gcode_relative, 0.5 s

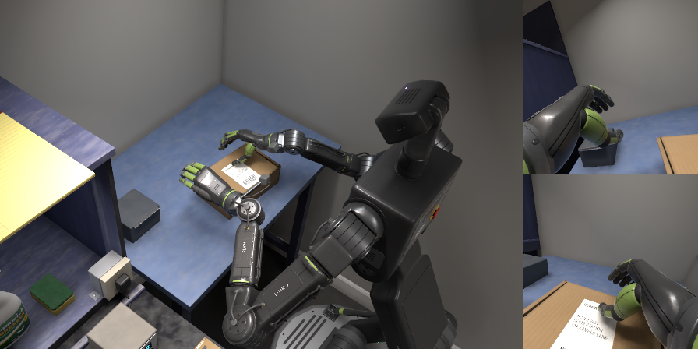R 576 6 111, 41 52 -75, 90 -6 44, 50, tips 15 16 124, 21 81 126, 4 81 125, -13 82 121, -27 84 109. L 521 211 199, 76 -21 -61, -65 -26 -72, 50, tips 15 -14 124, 21 -79 125, 4 -79 125, -12 -80 122, -28 -82 110. Base. Camera -202 971 1294, 39 -58 -71, -78 -62 9

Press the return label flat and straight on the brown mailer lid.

T1 G91 G1 X6.4 Y-74.5 Z55.2 A0.0 B-0.2 C-8.5 S55.1
T1 M100 (thumb) 8.0 6.8 1.0
T2 G91 G1 X0.4 Y-0.2 Z-0.2 A-0.1 B0.2 C0.0 S50.1
